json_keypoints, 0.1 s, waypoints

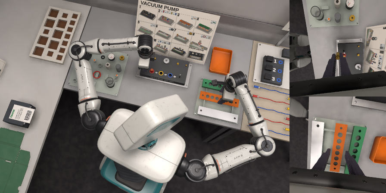R 484 -246 907, 0 0 -100, 97 23 0, 55. L 421 175 990, -1 0 -100, 95 32 -1, 14. Base. Camera -69 -76 2267, 26 14 -96, 45 -89 -1
{"right": {"points": [484.1, -246.1, 1027.3, 447.4, -254.1, 907.4, 520.3, -237.3, 907.3]}, "left": {"points": [421.9, 175.0, 1109.8, 436.9, 180.8, 989.6, 404.4, 169.8, 989.9]}, "base": [0.0, 0.0, 0.000]}

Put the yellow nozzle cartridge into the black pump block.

{"right": {"points": [483.5, -246.3, 1027.5, 447.3, -254.3, 907.4, 520.1, -237.3, 907.6]}, "left": {"points": [458.6, 118.1, 1105.2, 468.2, 121.1, 985.2, 449.0, 114.5, 985.2]}}
